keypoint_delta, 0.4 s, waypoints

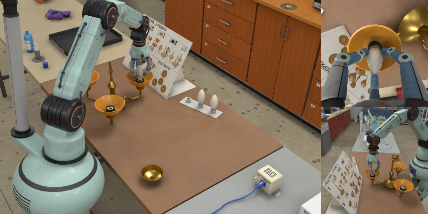R -96 1008 1685, -1 100 0, -97 -1 25, 31, tips 0 -23 148, 21 12 148, -20 12 148. Base. Camera 1150, 0 58 81, 100 0 0

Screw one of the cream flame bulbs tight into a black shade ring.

R499501500470501483530501514t500514494i485492492m515490492
